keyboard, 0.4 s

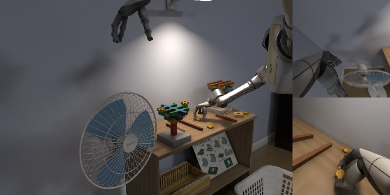R 370 610 1606, -19 98 -10, -69 -6 72, 33, tips 15 26 134, 25 77 135, 7 76 135, -11 43 71. L -43 -1 827, 0 100 0, 94 0 -35, 104, tips 9 10 133, 25 -112 135, 6 -113 135, -11 -113 131. Base. Camera 629, -1 26 97, 100 5 0

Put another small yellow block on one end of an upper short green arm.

R> f1 x17 thumb 1 4 -1 index 0 -1 0 middle 0 -1 0
